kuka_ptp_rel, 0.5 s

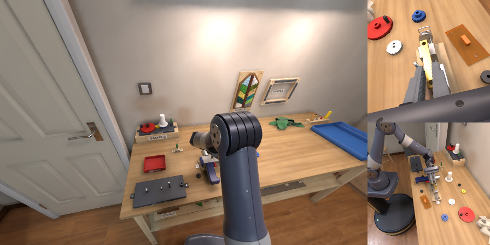R joints -21 42 90 -59 67 -54, 545 -4 923, 27 -74 -61, -94 -34 -1, 13. Torso joints 460. Base. Camera 28 167 1501, 80 11 -59, 14 -99 0

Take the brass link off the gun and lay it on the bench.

PTP_REL {A1 6.86, A2 -9.01, A3 10.38, A4 -3.99, A5 -5.12, A6 -1.38}
GRIP(0.0)
